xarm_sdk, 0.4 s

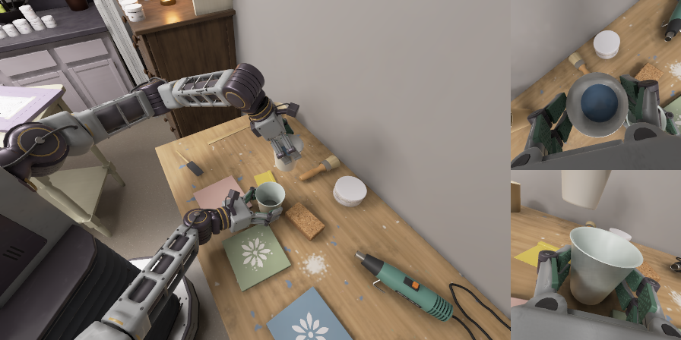R 572 412 41, 69 68 -26, 70 -71 2, 80. L 598 523 193, 47 19 -86, 37 -93 0, 86. Camera 645 44 672, -19 60 -78, 96 27 -2
right.set_servo_cartesian([571.7, 411.6, 41.0, 176.3, -75.1, 48.4])
right.set_gripper_position(606)
left.set_servo_cartesian([597.8, 522.5, 193.1, -179.9, -30.8, 21.8])
left.set_gripper_position(656)

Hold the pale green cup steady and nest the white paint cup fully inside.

right.set_servo_cartesian([571.6, 411.6, 40.9, 176.3, -75.2, 48.4])
right.set_gripper_position(591)
left.set_servo_cartesian([576.5, 430.3, 190.3, -179.8, -30.6, 12.0])
left.set_gripper_position(637)
